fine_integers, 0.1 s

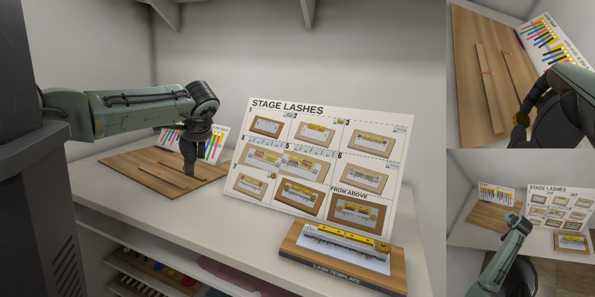R 392 -229 65, 5 1 -100, 100 7 5, 10, tips 22 36 129, 24 75 131, 8 54 76, -13 51 67. Base. Camera -353 -258 384, 94 -8 -32, -8 -100 3
39152,-22863,6490,21221,22735,682,958,2222,3564,12871,2362,7462,13074,823,5402,7562,-1342,5127,6715,0,0,0

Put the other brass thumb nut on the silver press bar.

35079,-27251,6381,21210,22872,409,0,2244,4208,12600,2465,6794,12725,826,5405,7553,-1340,5131,6707,-3,2,2
